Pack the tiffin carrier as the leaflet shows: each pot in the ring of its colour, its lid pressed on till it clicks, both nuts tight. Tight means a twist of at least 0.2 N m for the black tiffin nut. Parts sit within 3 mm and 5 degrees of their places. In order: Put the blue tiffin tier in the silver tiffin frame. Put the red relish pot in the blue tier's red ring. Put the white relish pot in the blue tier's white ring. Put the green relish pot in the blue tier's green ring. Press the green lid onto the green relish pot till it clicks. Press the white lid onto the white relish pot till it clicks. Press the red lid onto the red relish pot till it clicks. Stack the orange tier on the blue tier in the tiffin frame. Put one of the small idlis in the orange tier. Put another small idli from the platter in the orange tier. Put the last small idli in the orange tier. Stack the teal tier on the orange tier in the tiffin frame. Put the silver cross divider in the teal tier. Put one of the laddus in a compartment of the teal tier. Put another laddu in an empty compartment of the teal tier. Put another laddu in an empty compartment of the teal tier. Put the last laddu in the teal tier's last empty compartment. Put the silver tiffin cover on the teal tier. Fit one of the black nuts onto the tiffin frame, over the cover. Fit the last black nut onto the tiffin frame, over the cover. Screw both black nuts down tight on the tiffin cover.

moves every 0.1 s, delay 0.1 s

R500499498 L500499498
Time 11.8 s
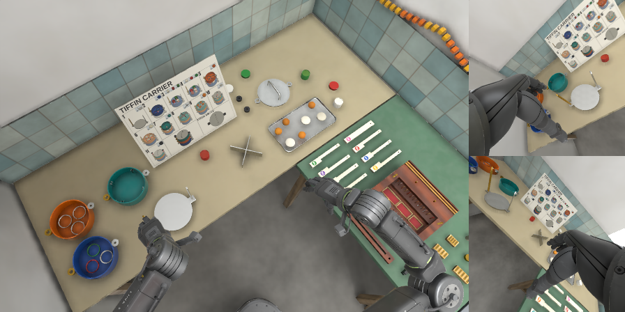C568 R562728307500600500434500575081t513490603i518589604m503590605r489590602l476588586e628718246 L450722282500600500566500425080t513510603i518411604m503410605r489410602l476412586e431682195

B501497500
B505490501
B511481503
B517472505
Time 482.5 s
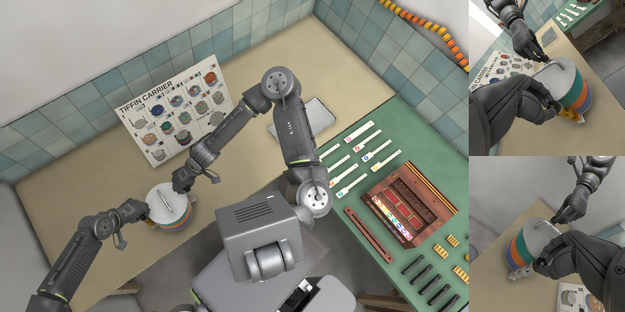C568 R459763326499600501411500454012t511526605i520552605m505550604r492534555l482533550e532684375 L423763302500600500435500424009t513472604i519448605m505452603r492466551l482467546e396692219

R502513501499519499500i500501501m500507505 L500512502500519499500r500500498l500499498
R502513501499525499500m500508505 L500512502499525499500t500488497m500499501r500500498
R501513501499530499500t505500500 L500512501499529500500t499489497i500504499m500498501r500499498l500499498
R501513502499532499500t506500501m500508506 L501513502499532500500t498491498m500498501
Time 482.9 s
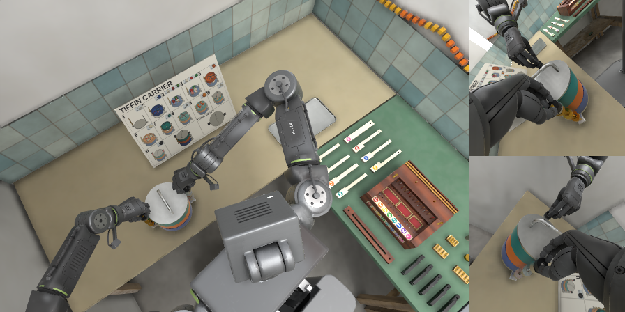C568 R459763326499600501403499476012t510527604i520553606m505551604r492534555l482533550e535692377 L423763302500600500418500442009t516472604i519448605m505453603r492466548l482466544e395695223

R501513503498533499500t506499501m500508506e493528499 L501513502500532500500t498493498i500503500m500498501l500499499e501510524
R501513503498532499500t506499501i500500499m500509506 L501513502500531499500m500497501r499499499e501509527
R501513503498531499500t506498501 L501513502500530500500t496494499r499499500e501506526
R501514503499529499500m500509506 L500513501499529500500i501502500
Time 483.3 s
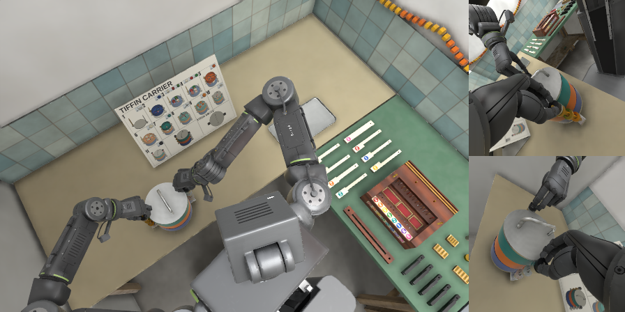C568 R458763325499600501401499511012t512528604i520553605m506552604r492534555l482533550e532699376 L423763302500600501404500473011t519473604i518449605m505451604r491465547l482465543e395696230

R501514503499527498500m500509506 L500513501499527500500t494492498m500499500
R501514504498524498500t503498501i500499500e482511495 L500513502499524500500
R502514504498522498500t501499500m499509506e480501495 L500513503500522500500
R502514504498519498500t497501499e478493494 L501513503500519500500
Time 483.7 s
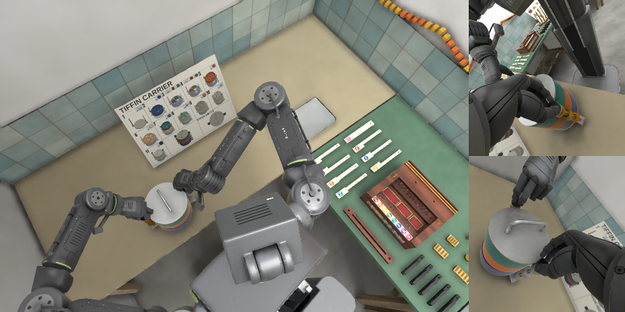C568 R458763325498600501407498537014t517525605i520552605m506552604r492534555l482533550e526701375 L423763302500600500400500500010t521472604i519449604m505451603r491464548l482465543e396697237

R503514505498517498500t496501499e479492493 L501513503500517500500t493492498i500502500
Lt492491498m500500501r500499499e502503513
L500513503t492490497
Rm498509506 Li500503499m500501500
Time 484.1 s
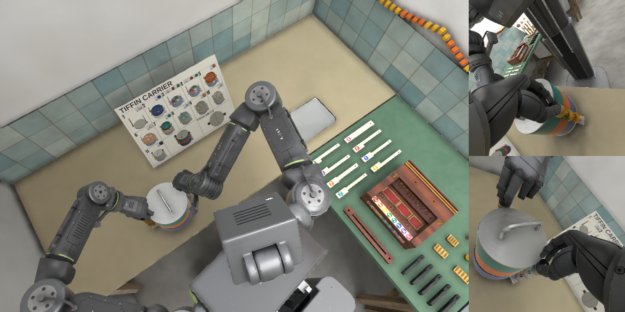C568 R457763325498600501413498549014t514526604i520552605m506552604r492534555l482533550e521698373 L423763302500600500401500514009t523473604i519450604m505451603r491464547l482465543e397696240

Lm500500501
R504514506499502497500 Lt491491498i500502500
Rm498508506 Lt491489497i500503500m500500501
Lt492488497i500504500m500501500
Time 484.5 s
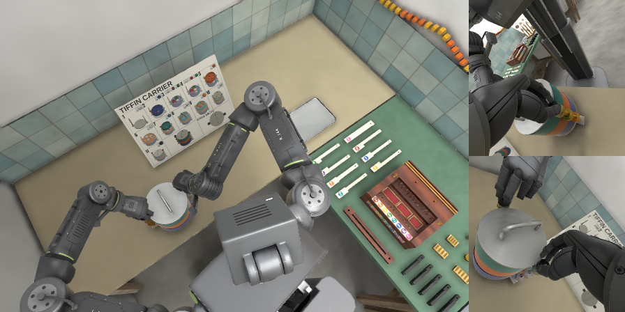C568 R457763325498600502413498550014t513526604i520552605m506553604r492534555l482533550e521697373 L423763302500600500401500515009t523473604i519449604m505452603r491464547l482465543e397696241

Rm497507506
R504512506t499494500i500507500m496515506 L500511503t493491498i501502500m500498501r500500501
R504508506t499489500i500512500m496522505e499498500 L500508502500501500500t492499500i501496501m500492502r500500502l500500501e500499501
R504504506m496524504e499490499 L500504502t493509501i501489501m500486502r500503505l500501504e500495500
R503499506m496525504e499484499 L500499501t492513501i501487501m501485502r500502507e499491501
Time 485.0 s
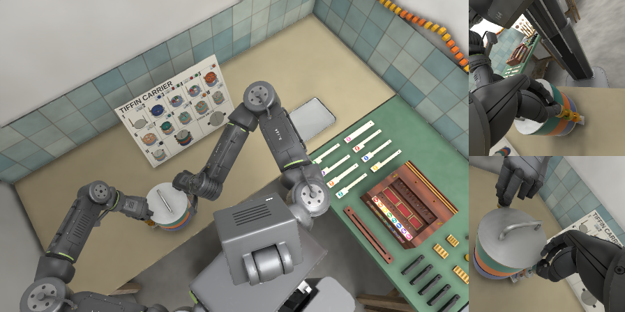C568 R458763325499600502414498550027t512519604i520560605m504556605r492534555l482533550e521696373 L423763302500600500401500515010t523472604i519449604m505450603r491464549l481465544e397695241

R501494503m499517502e498482498 L500495501t491514500i501486501m501485502l500501503e499489499
R501488499m503494498e498480498 L500491499t489513500i500495500m500494500e499492499
R502489497m504488497e499484498 L502490496t495504500i500499500m500499500l500500501e499493499
Rm502489497e499490499 Lt499500500i500501500r500500501l500500501e500497501
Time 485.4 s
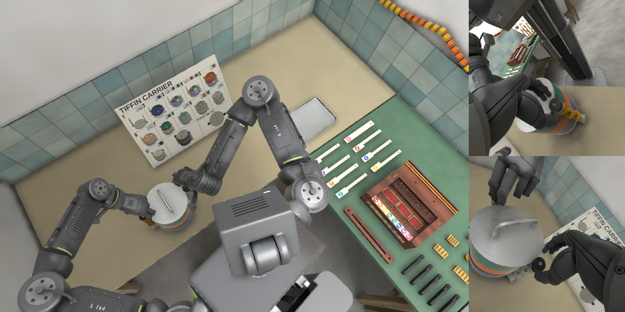C568 R458762327500600500414500551040t512515604i520564605m504571607r492534555l482533550e520690373 L423762303500600500401500516039t512487604i520435605m505435605r491466555l481466547e397692240

Lt502498500
Ll501500501
Lt501499500l501501502
hold
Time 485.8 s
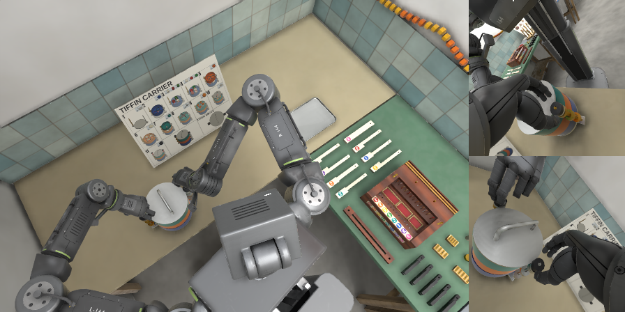C568 R458761326500600500414500551036t512515604i520564605m505564605r492534555l482533550e520689372 L423761302500600500401500516037t513486604i520436605m505436605r491466556l482466549e397692240

hold
L501500499
R501501498
hold
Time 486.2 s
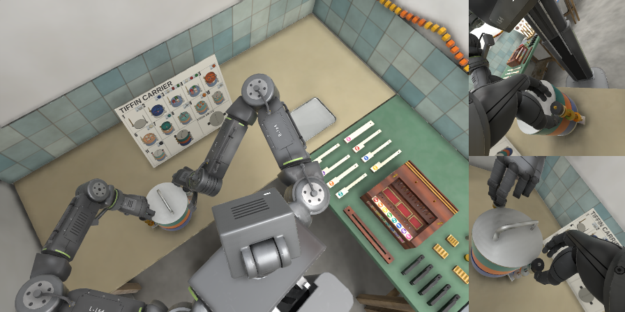C568 R458761326501600500414500551036t512515604i520564605m505564605r492534555l482533550e519689372 L423761302500600500401500516037t513486604i520436605m505436605r491466556l482467550e397692240

hold
hold
hold
Rt500494500i500506500m500506500 Lt500505500i500494500m500494500
hold
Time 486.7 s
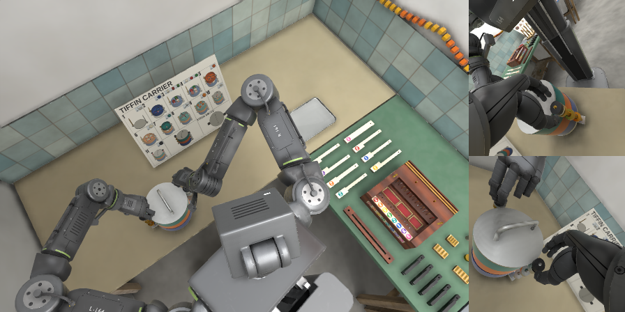C568 R458761326501600500414500551039t512514604i520565605m505565605r492534555l482533550e519689372 L423761302500600500401500516039t513486604i520435605m506435605r491466556l482467550e397692240

hold
Lt500502500
R500497502500500501500e502496500 L501495499
R499491506499501503500e505487499 L501487499
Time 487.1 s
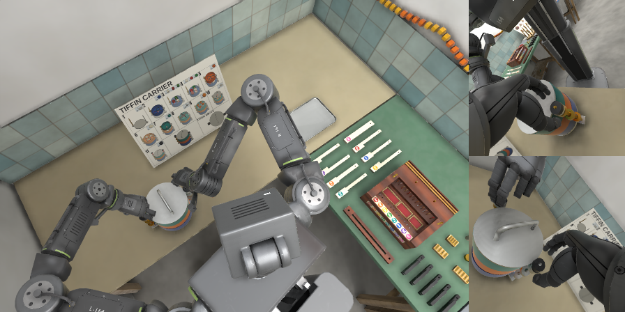C568 R458761326500600500414500551048t512509604i520569605m505570605r492534555l482533550e519689372 L423761302500600500401500516047t512490604i520430605m506430605r491466556l482467550e397692240

R497482513499502506500e514479502 L503474497
R494471522499504509500e524477504 L505458495e501476493
R492462529500505512500e533480506 L509446490e502467488
R491457533500506513500e537484506 L513440485e503465483
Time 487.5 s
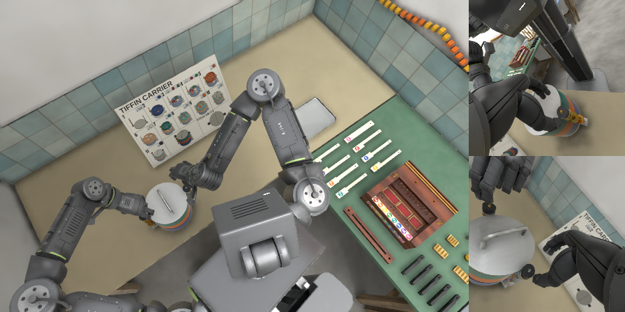C568 R456753332492600499416494554048t512509604i520569605m505570605r492534555l482533550e526682373 L424749301500600501401500516048t512491604i520430605m506430605r491466556l482467550e397685237

R492460530500505513500e534488505 L517440480e504469477
R493468524500504510500 L520442475e505472475
R495479516500503507500 L520451475
R497489509 L517462478
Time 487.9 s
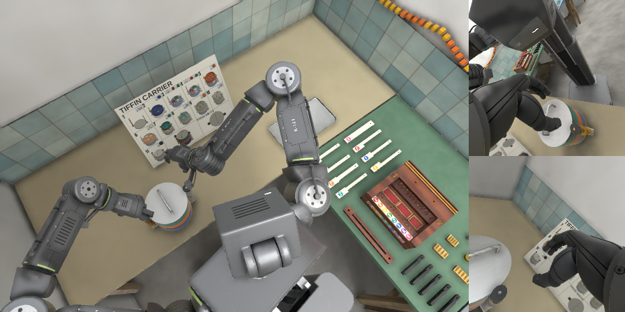C568 R453742341480598500420484558048t512509604i520569605m505570605r492534555l482533550e535679375 L430730294500600501401499516048t512491604i520430605m506430605r491466556l482467550e398675228

R499495503 L512475484e504487488
hold
hold
hold
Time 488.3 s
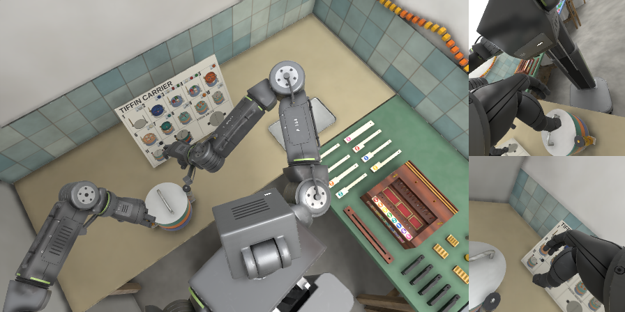C568 R452740342479598500421483559048t512509604i520569605m505570605r492534555l482533550e536678375 L433724291500600501401500516048t512491604i520430605m506430605r491466556l482467550e399672225

hold
hold
hold
hold
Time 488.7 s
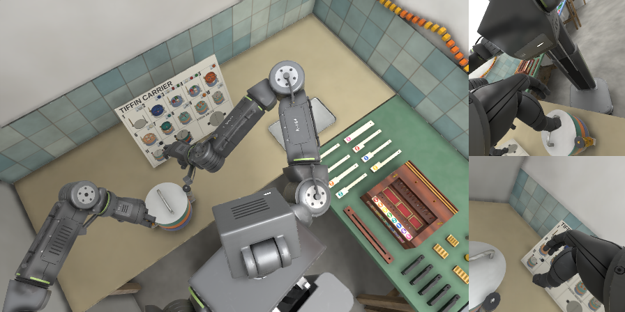C568 R452740342479598500421483559048t512509604i520569605m505570605r492534555l482533550e536678375 L433724291500600500401500516048t512491604i520430605m506430605r491466556l482467550e399672225

hold
hold
hold
hold
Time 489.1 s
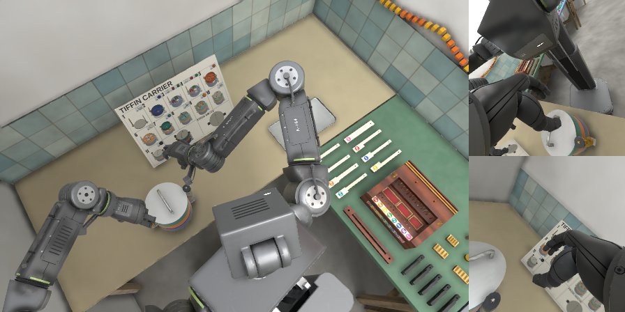C568 R452740342479598500421483559048t512509604i520569605m505570605r492534555l482533550e536678375 L433724291500600500401500516048t512491604i520430605m506430605r491466556l482467550e399672225

done
